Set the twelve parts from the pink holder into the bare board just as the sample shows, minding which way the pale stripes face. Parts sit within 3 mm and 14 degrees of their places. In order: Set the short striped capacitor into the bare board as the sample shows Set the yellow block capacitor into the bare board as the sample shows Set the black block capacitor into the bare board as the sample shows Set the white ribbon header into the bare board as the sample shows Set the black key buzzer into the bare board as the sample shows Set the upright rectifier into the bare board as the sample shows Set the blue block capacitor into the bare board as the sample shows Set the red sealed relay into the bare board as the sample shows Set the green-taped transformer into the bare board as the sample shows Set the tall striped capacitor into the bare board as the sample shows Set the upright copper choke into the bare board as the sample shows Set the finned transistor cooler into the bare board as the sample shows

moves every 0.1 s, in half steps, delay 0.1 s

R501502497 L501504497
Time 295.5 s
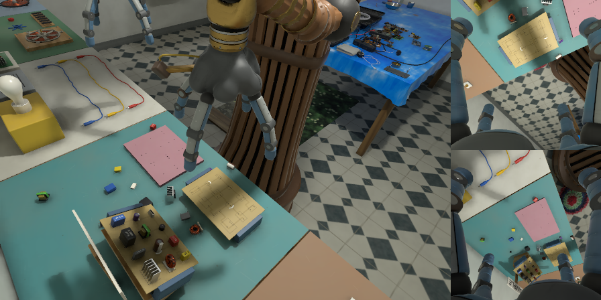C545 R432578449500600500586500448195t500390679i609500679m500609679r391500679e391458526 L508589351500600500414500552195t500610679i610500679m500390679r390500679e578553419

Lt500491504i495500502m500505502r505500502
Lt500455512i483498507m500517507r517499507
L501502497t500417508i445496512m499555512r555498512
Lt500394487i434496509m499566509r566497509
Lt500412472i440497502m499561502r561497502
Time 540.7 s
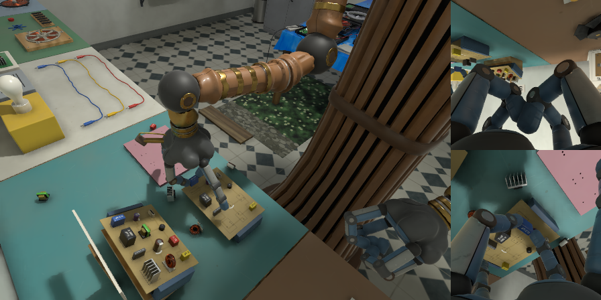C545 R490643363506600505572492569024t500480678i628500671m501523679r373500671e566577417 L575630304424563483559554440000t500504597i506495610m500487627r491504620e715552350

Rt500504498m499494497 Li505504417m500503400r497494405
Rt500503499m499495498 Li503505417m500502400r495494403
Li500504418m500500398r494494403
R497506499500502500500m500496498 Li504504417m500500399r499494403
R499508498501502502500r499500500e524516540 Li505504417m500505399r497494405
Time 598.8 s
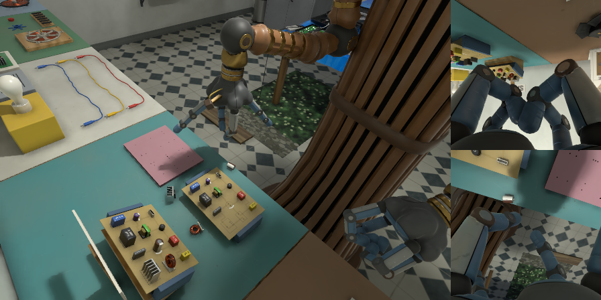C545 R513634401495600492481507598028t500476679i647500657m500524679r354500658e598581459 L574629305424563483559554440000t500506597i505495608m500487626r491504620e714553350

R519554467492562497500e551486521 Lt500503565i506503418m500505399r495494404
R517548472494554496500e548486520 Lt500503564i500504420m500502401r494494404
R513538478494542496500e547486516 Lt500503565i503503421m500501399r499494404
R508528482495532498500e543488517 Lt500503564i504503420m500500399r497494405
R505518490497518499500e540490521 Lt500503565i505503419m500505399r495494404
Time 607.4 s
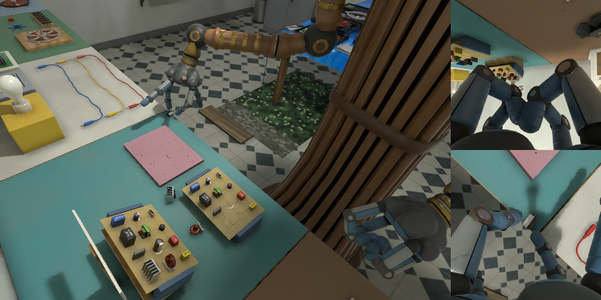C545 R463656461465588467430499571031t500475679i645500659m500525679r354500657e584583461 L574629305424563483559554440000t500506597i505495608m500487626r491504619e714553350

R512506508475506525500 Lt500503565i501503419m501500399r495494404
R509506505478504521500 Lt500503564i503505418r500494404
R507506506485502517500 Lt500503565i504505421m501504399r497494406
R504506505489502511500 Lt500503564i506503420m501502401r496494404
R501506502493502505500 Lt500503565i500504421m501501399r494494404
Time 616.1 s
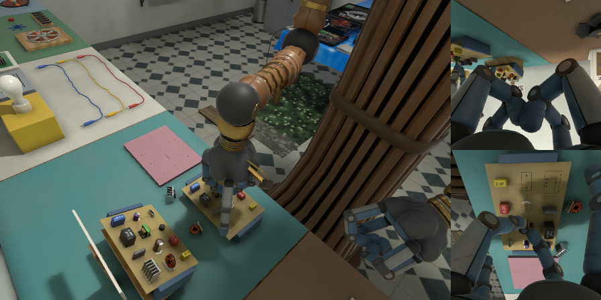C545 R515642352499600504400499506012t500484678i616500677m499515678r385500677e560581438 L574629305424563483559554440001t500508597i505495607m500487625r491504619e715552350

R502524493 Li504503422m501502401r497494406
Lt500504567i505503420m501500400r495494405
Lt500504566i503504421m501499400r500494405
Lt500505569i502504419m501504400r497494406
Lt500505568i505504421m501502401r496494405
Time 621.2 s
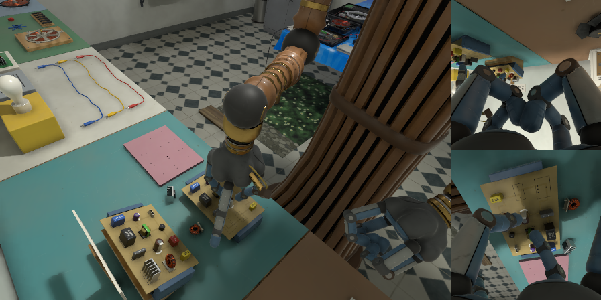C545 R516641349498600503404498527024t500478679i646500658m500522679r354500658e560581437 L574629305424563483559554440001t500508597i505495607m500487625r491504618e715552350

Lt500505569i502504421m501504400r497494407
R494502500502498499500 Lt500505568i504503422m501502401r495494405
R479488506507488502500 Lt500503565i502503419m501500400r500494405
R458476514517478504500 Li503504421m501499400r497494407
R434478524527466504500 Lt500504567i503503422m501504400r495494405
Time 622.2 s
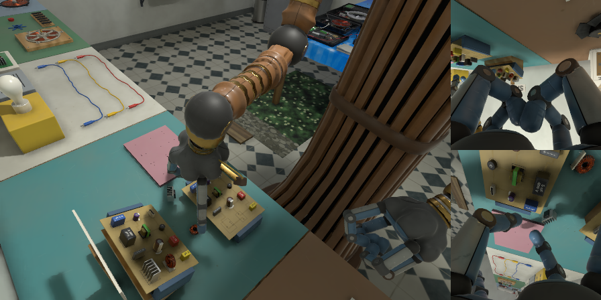C545 R490634361486592536403495476024t500478679i646500657m500522679r354500658e548576425 L574629305424563483559554440001t500508597i505495607m500487625r491504618e715552350

R452522514523478498500 Lt500503566i505504420m501500400r496494405
R473528508511488500500 Lt500504566i502505421m501499400r495494405
R488520503504494500500 Lt500502564i504504422m501504400r498494407
R494510500 Lt500504567i506503420m501502401r497494407
R495506498 Lt500503565i502504421m501500400r495494405
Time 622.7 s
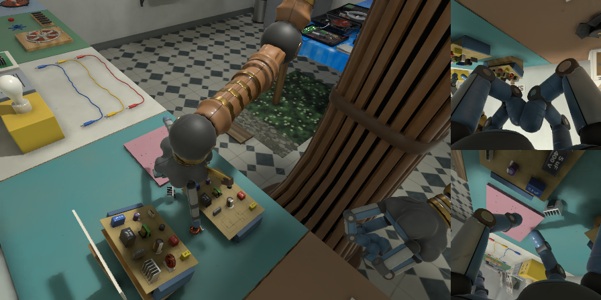C545 R482638365481586547408501462024t500478679i646500657m500522679r354500658e541572420 L574629305424563483559554440001t500508597i505495607m500487625r491504618e715552350

Lt500504568i503503422m501499400r499494405
Li505503420m501504400r497494407
Lt500504566i503504421m501502401r495494405
Lt500505569i502504419m501500400r500494405
R497506497 Lt500503566i505505421m501499400r497494407
Lt500504566i503504422m501504400r495494405
R495506498 Lt500505569i505504420m501502401r500494405
Lt500503566i502504421m501500400r497494407
Lt500503565i500504422m501499400r495494405
R496514500 Lt500503564i505503420m501504400r500494405
R496530500498500501500 Lt500503566i502504421m501502401r497494407
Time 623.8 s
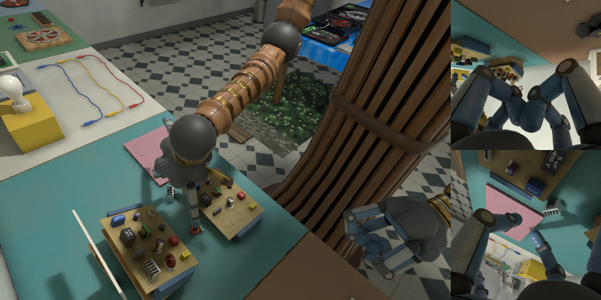C545 R482638365481586547408501462024t500478679i646500657m500522679r354500658e541572420 L574629305424563483559554440001t500508597i505495607m500487625r491504618e715552350

R496536500 Lt500504566i504503422m501500400r495494405
R495528498 Lt500505569i505503420m501499400r500494405
R495520498500500500500 Lt500503566i500504422m501504400r497494407
R495514498 Lt500503565i504503423m501502401r496494405
R486512503 Lt500503564i505505421m501500400r495494405
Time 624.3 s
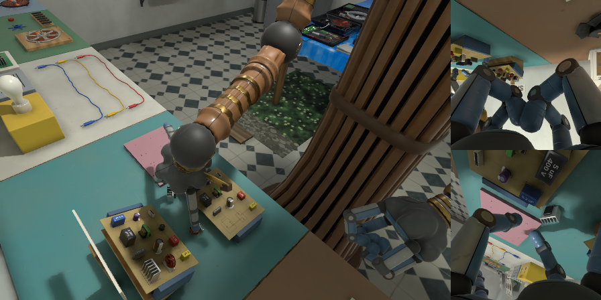C545 R482644365481587546407500462024t500478679i646500657m500522679r354500658e541572419 L574629305424563483559554440001t500508597i505495607m500487625r491504618e715552350

R470512516 Lt500503566i504504422m501499400r498494407
R456510524i499501501 Lt500504566i505504420m501504400r497494407
R453508527 Lt500505569i502505421m501502402r495494405
R453508527i497501503 Lt500503566i504504422m501500400r499494405
R451506523 Lt500503565i506503420r497494407
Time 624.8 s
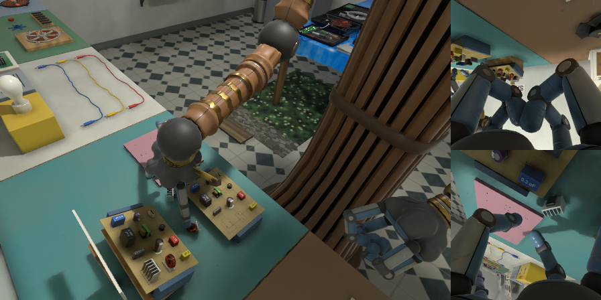C545 R474645369482587545407500462024t500478679i647500656m500522679r354500658e539572421 L574629305424563483559554440001t500508597i505495606m500487625r491504618e715552350

R450504522i499500501 Lt500502564i502504421m501504400r495494405
R452506519 Lt500503566i502504419m501502402r500494405
R452508519i500500499 Lt500504566i505505421m501500400r497494407
R449506518 Lt500505569i503504422m501499400r495494405
R450506522i502500498 Lt500503566i505504420m501504400r500494405
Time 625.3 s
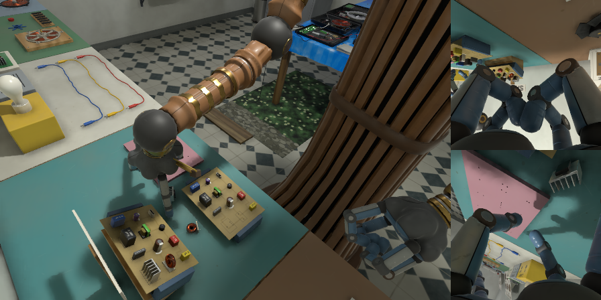C545 R462645376481587546407500462024t500478679i645500658m500522679r354500658e534570421 L574629305424563483559554440001t500508597i505495607m500487625r491504618e715552350

R454506526 Lt500503565i502505421m501502402r497494407
R458506529 Lt500502564i504504422m501500400r495494405
R459506531 Lt500503566i502504420r500494405
R459506533 Lt500504566i503504421m501504400r497494407
R462506534 Lt500505569i505504420m501502402r495494405
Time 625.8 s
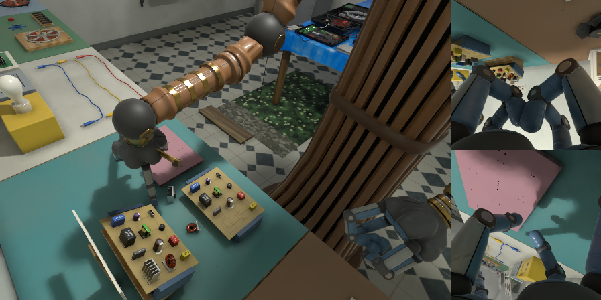C545 R450645384481587546407500462024t500478679i644500659m500522679r354500658e530569423 L574629305424563483559554440001t500508597i505495606m500487625r491504618e715552350

R463508536 Lt500503566i502505421m501500400r500494405
R463508536 Lt500503565i504503422m501499400r497494407
R466506533 Lt500502564i502504419m501504400r496494405
R472506526 Lt500503566i503504421m501502402r495494405
R479506517 Lt500504566i505504420m501500400r498494407
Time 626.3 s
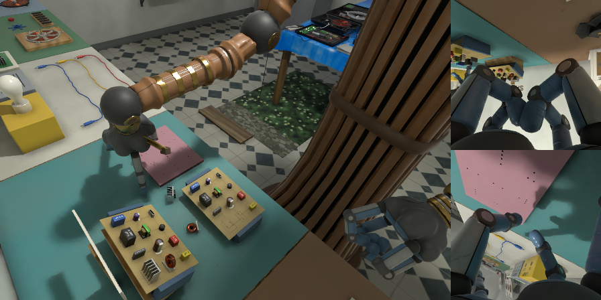C545 R441645394481587546407500462024t500478679i644500659m500522679r354500658e527569426 L574629305424563483559554440001t500508597i505495606m500487625r491504618e715552350

Lt500505569i503504421m501499400r497494407
R493502498 Lt500503566i503503422m501504400r495494405
R495496498 Lt500503565i505503420m501502402r499494405
R495484498 Lt500502564i500504422m501500400r497494407
R495472498 Lt500504567i504503423m501499400r495494405
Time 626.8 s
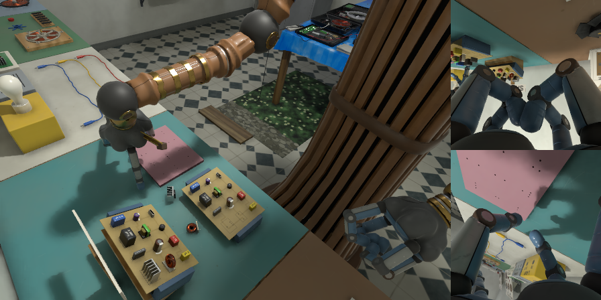C545 R439643397481587546407500462024t500478679i644500659m500522679r354500658e527569427 L574629305424563483559554440001t500508597i505495607m500487625r491504618e715552350

R495474498 Lt500504566i505505421m501504400r500494405
R496492500 Lt500505569i504504422m501502402r497494407
Lt500505568i505504420m501500400r495494405
Lt500503565i501504422m501499400r500494405
Lt500502564i503503423m501504400r497494407
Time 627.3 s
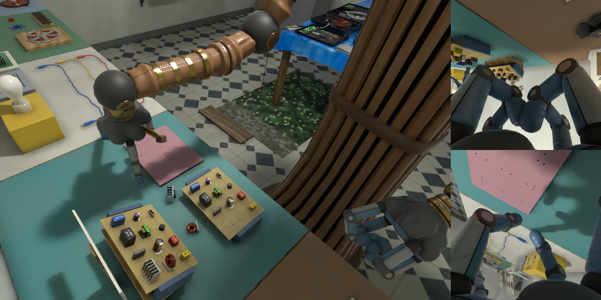C545 R439638397481587546407500462024t500478679i644500659m500522679r354500658e527570428 L574629305424563483559554440001t500508597i505495606m500487625r491504618e715552350

R505504490 Lt500503567i505503420m501502402r495494405
R525500475 Lt500504566i500504422m501500400r500494405
R546498458 Lt500505569i504503423m501499400r497494407
R564498445 Lt500503566i505505421m501504400r495494405
R572500437 Li504504422m501502402r500494405
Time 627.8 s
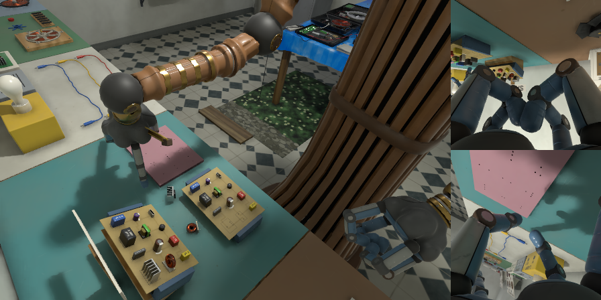C545 R446637392481587546407500462024t500478679i644500659m500522679r354500658e530571427 L574629305424563483559554440001t500508597i505495606m500487625r491504618e715552350

R577506433 Lt500502565i505504421m501500400r497494407
R577506433 Lt500503566i501504422r496494405
R575506434 Lt500504566i503503423m501504400r495494405
R567508441 Lt500505569i505505422m501502402r498494407
R558510450 Lt500505568i504504422m501500400r497494407
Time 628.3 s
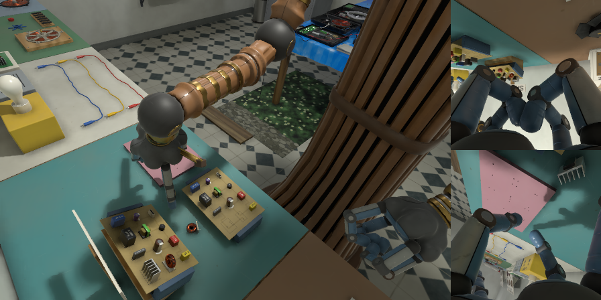C545 R468636374480586546408499462024t500478679i644500659m500522679r354500658e538572423 L574629305424563483559554440001t500508597i505495606m500487625r491504618e715552350

R541516462 Lt500503565i505504420m501499400r495494405
R521526477 Lt500502564i501504422m501504400r499494405
R506526489 Lt500503567i503503423m501502402r497494407
Lt500504566i505505422m501500400r495494405
Lt500505569i504504422m501499400r500494405
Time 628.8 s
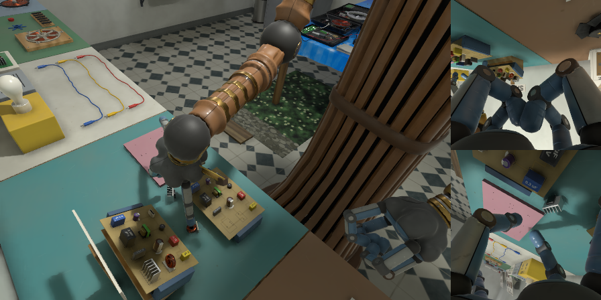C545 R479640366481586547407500462024t500478679i644500659m500522679r354500658e541572419 L574629305424563483559554440001t500508597i505495606m500487625r491504618e715552350

Lt500503566i505504421m501504400r497494407
Li501504422m501502402r495494405
R497514497 Lt500502564i503503423m501500400r500494405
R497528499 Lt500503566i505505422m501499400r497494407
R496534500 Lt500504566i504504422m501504400r495494405
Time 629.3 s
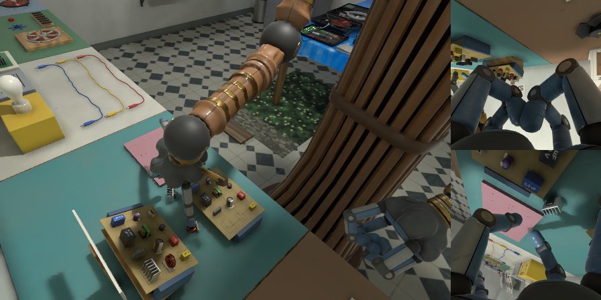C545 R479640366481587546407500462024t500478679i644500659m500522679r354500658e541572419 L574629305424563483559554440001t500508597i505495606m500487625r491504618e715552350

R495528498 Lt500505569i505504421m501502402r500494405
R495520498i502500498 Lt500505568i501504422m501500400r497494407
R497520499 Lt500502565i503503423r495494405
R498518501 Lt500502564i505505422m501504400r500494405
Lt500503567i504504422m501502402r497494407
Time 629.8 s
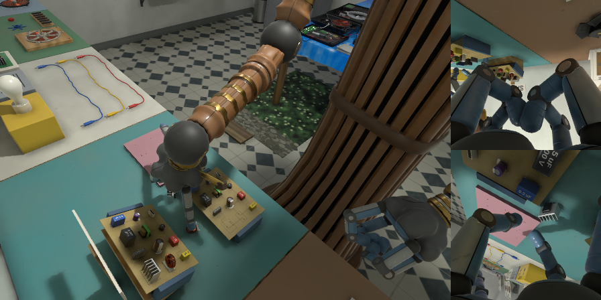C545 R479645366482588544407500462024t500478679i644500660m500522679r354500658e541572420 L574629305424563483559554440001t500508597i505495606m500487625r491504618e715552350

Ri504500496 Lt500503566i506503420m501500400r495494405
Li501504422r500494405
Ri505501495 Lt500503567i505504420m501504400r497494407
R490516506510500503500 Lt500504566i503504421m501502402r496494405
R476518516513500506500i505501494 Lt500503567i503503423m501500400r495494405
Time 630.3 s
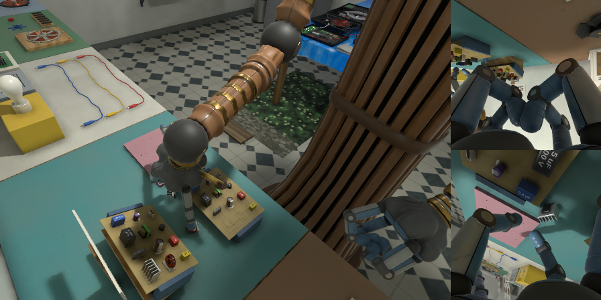C545 R479645366482588543407500462024t500478679i643500660m500522679r354500658e541572420 L574629305424563483559554440001t500508597i505495606m500487625r491504618e715552350

R466518522513500506500i505502495 Lt500504566i505505422r498494407
R461518526i500503499 Lt500503567i504504422m501504400r496494405
R457516528i500503499 Lt500504566i506503420m501502402r495494406
R459512527i499502500 Lt500503567i501504422m501500400r498494407
R460510524i499502500 Lt500504566i505504420m501499400r497494407
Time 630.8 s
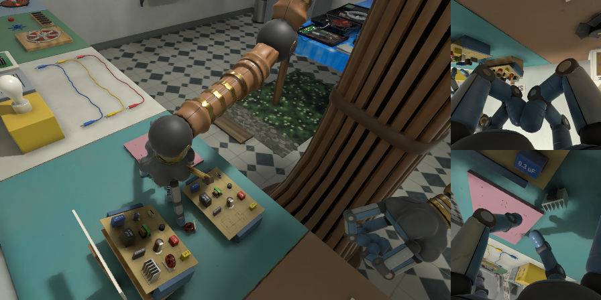C545 R470646371482588544408500462024t500478679i649500655m500522679r354500658e538572421 L574629305424563483559554440001t500508597i505495606m500487625r491504618e714553350

R459508520i500500499 Lt500503567i503504421m501504400r495494406
R458504514i497499503 Lt500504566i504503423m501502402r498494407
R459506516i497499502 Lt500503567i505505422m501500400r497494407
R456506519 Lt500504566i504504422r495494406
R457508521i502500497 Lt500503567i506503420m501504400r499494405
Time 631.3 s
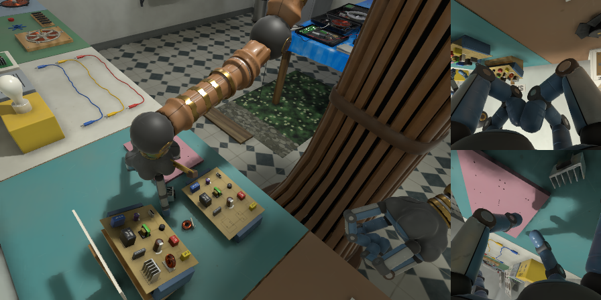C545 R460646377481586547408500462024t500478679i643500660m500522679r354500658e534570420 L574629305424563483559554440001t500508597i505495606m500487625r491504618e715552350

R461508522i504500496 Lt500504566i501504422m501502402r497494407
R463506525i504500496 Lt500503567i505504420m501500400r495494406
R465504525i504500496 Lt500504566i503504421m501499400r499494405
R465506526i504500496 Lt500503567i504503423m501504400r497494407
R466506528i499500501 Lt500504566i505505422m501502402r495494406
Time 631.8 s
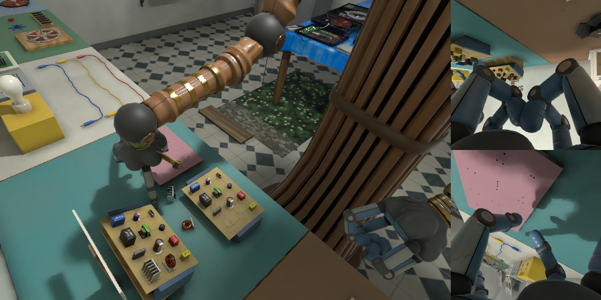C545 R450646384480586548407500462024t500478679i647500656m500522679r354500658e530569422 L574629305424563483559554440001t500508597i505495606m500487625r491504618e715552350

R469506529i499500502 Lt500503567i504504422m501500400r499494405
R469506529 Lt500504566i506503421r497494407
R466506528 Lt500503567i501504422m501504400r495494406
R470506527 Lt500504566i505504420m501502402r499494405
R473506524 Lt500503567i502505421m501500400r497494407
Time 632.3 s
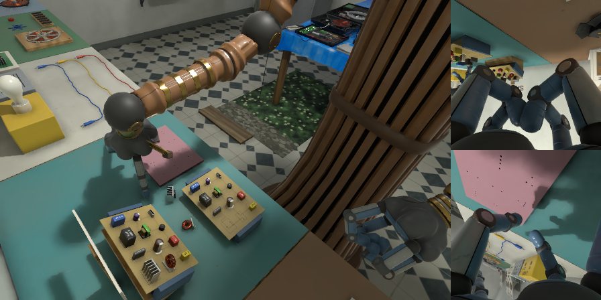C545 R443646393480586548407500462024t500478679i647500657m500522679r354500658e528569425 L574629305424563483559554440001t500508597i505495606m500487625r491504618e715552350

R480506514 Lt500505569i503504420m501499400r495494406
Lt500503567i505503421m501504400r499494405
R494502500 Lt500502565i503504422m501502402r497494407
R495496498 Lt500503567i505503420m501500400r495494406
R495484498 Lt500505569i502504421r499494405
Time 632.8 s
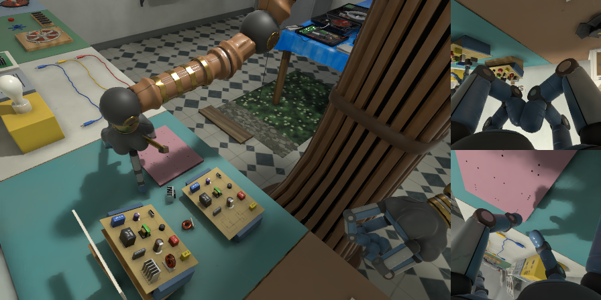C545 R440645396480585548408500462024t500478679i646500658m500522679r354500658e527569426 L574629305424563483559554440001t500508597i505495606m500487625r491504618e715552350

R497472497 Lt500504567i502504420m501504400r497494407
R497474497 Lt500505569i502505421m501502402r495494406
Lt500502565i504503422m501500400r499494405
Lt500505569i505503421m501499400r497494407
Lt500504566i503504422m501504400r495494406
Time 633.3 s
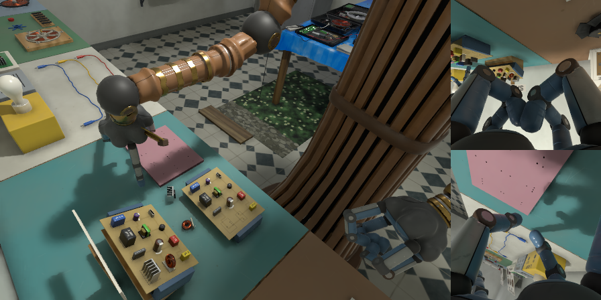C545 R440638396480585548408500462024t500478679i646500658m500522679r354500658e528570427 L574629305424563483559554440001t500508597i505495606m500487625r491504618e715552350

Lt500503567i505503420m501502402r499494405
R503506501 Lt500505569i504504422m501500400r497494407
R520506507 Lt500503567i505504421m501499400r495494406
R530506512 Lt500505569i505505422m501504400r499494405
R528506511 Lt500504567i504504422m501502402r497494407
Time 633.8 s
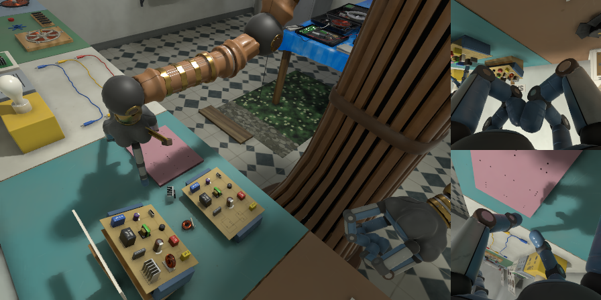C545 R444639397480585548408500462024t500478679i646500658m500522679r354500658e530571428 L574629305424563483559554440001t500508597i505495606m500487625r491504618e715552350

R518506508 Lt500505569i502504420m501500400r495494406
Lt500504566i503504423r499494405
Lt500503567i502504420m501504400r497494407
Lt500505569i502505421m501502402r495494406
Lt500503567i504503422m501500400r499494405
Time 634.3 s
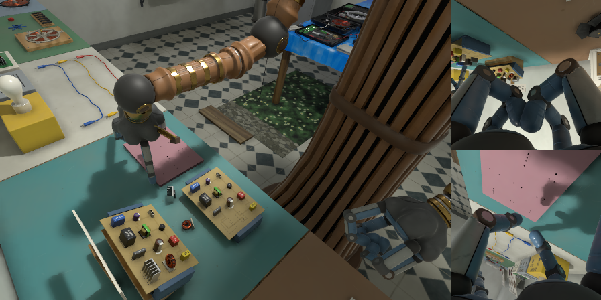C545 R448638399480585548408500462024t500478679i646500658m500522679r354500658e535574431 L574629305424563483559554440001t500508597i505495606m500487625r491504618e715552350

R504506488499492492500t500494500m500506500 Lt500505569i505503421r497494407
R514506471496476478500t500490500m500510500 Lt500504567i503504422m501504400r495494406
R527504453491460467500t500491500 Lt500505569i505503420m501502402r499494405
R536504439485448456500 Lt500504566i504504422m501500400r497494407
R543506429481438452500 Lt500503567i505504421m501499400r495494406
